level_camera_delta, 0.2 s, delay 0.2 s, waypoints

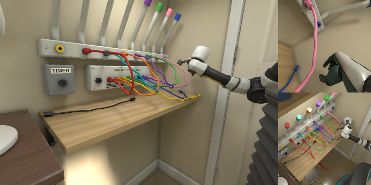R 347 36 888, 32 77 56, -8 -56 82, 14, tips 15 26 125, 15 68 126, 6 44 74, -10 40 66, -22 39 59. Base. Camera 979, 1 20 98, 100 -3 0

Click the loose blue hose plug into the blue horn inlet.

R512541505495477472499t500500499i501500500m500500500r500500500l500500500 B500499500
